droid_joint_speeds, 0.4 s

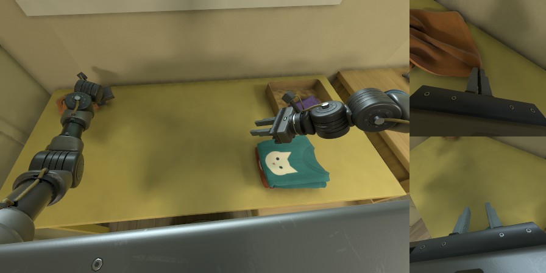R joints 71 69 -92 133 -30 -18 81, 446 -218 968, 42 61 -67, 82 -57 0, 34. L joints 42 17 -12 54 -10 -57 35, 772 414 842, 60 22 -77, 34 -94 0, 4. Torso joints 772. Base. Head -6 57. Camera 119 -7 1454, 54 -5 -84, -10 -100 0

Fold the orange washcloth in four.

[0.00, 0.00, 0.00, 0.00, 0.00, 0.00, 0.00, 0.69, -0.23, -0.07, 0.04, 0.52, -0.13, -0.26, 0.00, 1.00, 0.000, 0.000, 0.000, 0.000, 0.00, 0.00]
